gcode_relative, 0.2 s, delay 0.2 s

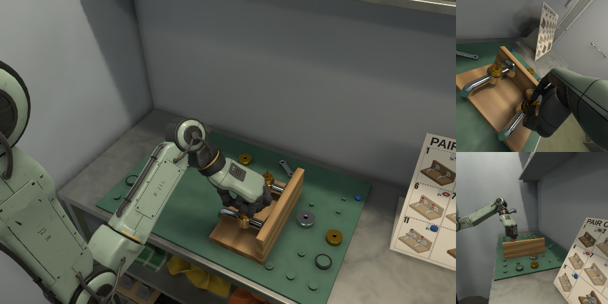R 493 -68 107, 0 0 -100, 43 -90 0, 7, tips 23 37 129, 24 72 131, 8 53 76, -13 51 68. Base. Camera 7 -443 841, 56 49 -66, 64 -77 -3

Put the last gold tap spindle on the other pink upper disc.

G91 G1 X-0.6 Y-0.8 Z-2.8 A0.0 B0.0 C0.0 S0.0
